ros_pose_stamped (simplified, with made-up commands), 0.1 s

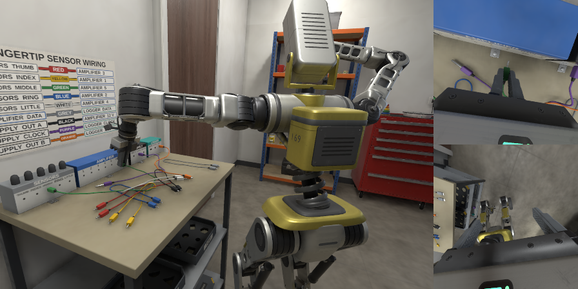R 291 -180 352, 0 0 -100, 0 -100 0, 110. L 315 635 58, 16 25 -95, 84 -55 0, 12. Base. Camera -596 425 388, 94 -20 -27, -20 -98 4
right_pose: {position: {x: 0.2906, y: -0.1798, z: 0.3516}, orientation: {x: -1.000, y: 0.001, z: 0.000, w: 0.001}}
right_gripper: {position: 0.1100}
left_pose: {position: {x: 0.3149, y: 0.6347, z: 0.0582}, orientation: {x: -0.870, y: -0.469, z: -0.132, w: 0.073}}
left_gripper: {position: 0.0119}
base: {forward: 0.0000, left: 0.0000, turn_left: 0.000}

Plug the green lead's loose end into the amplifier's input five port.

right_pose: {position: {x: 0.2902, y: -0.1800, z: 0.3517}, orientation: {x: -1.000, y: 0.001, z: 0.000, w: 0.001}}
left_pose: {position: {x: 0.3203, y: 0.6423, z: 0.0531}, orientation: {x: -0.869, y: -0.469, z: -0.137, w: 0.075}}
left_gripper: {position: 0.0000}
base: {forward: 0.0001, left: 0.0001, turn_left: 0.000}
